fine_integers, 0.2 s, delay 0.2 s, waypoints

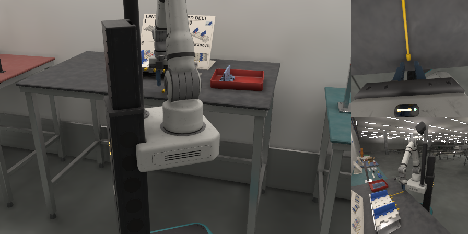R 84 386 46, -1 -2 -100, 83 -56 0, 26. Base. Camera -296 -1187 585, 24 88 -40, 96 -27 -2
8368,38604,4632,27682,14641,-269,2575,0,0,0

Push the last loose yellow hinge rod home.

8364,38611,3415,27674,14641,-276,2575,-26,0,-6
